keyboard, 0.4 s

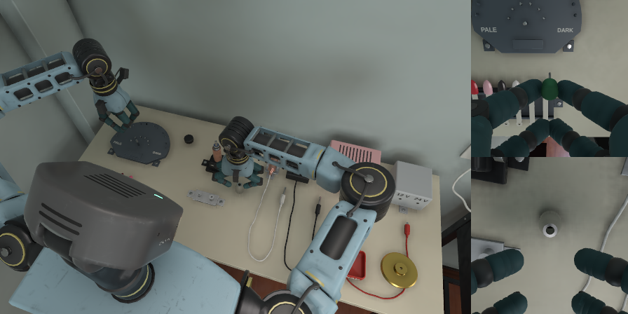R -9 821 464, 0 100 0, 99 0 -12, 32, tips 19 -24 109, 19 24 109, -19 24 109, -19 -24 109. L -324 686 577, 0 100 0, 95 0 -30, 8, tips 18 12 130, 19 -12 131, -19 -6 130, -19 6 130. Base. Camera 901, -2 83 56, 100 2 0

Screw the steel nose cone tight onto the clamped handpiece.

R> f16 L> x8
